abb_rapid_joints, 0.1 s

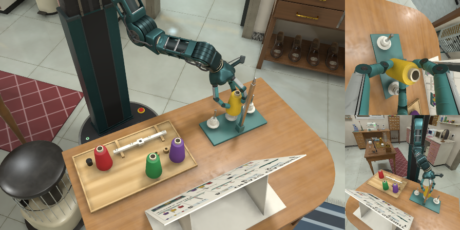R joints -16 27 77 36 -88 53, 601 224 125, 59 20 -78, 61 -75 26, 50, tips 0 -32 152, 30 17 152, -28 16 152. Torso joints 772. Camera 1064 -415 950, -50 38 -77, 59 81 1
MoveAbsJ [-16.2,26.6,77.0,36.4,-87.5,53.3], vmax, fine, tool0;
g_MoveTo 49.7;
Set_thumb [0.0,-32.4,151.8];
Set_index [29.6,17.1,152.0];
Set_middle [-28.5,16.4,152.3];
Set_torso [772.4];

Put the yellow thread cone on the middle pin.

MoveAbsJ [-16.2,26.6,77.1,36.4,-87.5,53.3], vmax, fine, tool0;
g_MoveTo 34.9;
Set_thumb [0.0,-25.8,149.8];
Set_index [23.9,12.3,149.9];
Set_middle [-20.5,8.4,148.3];
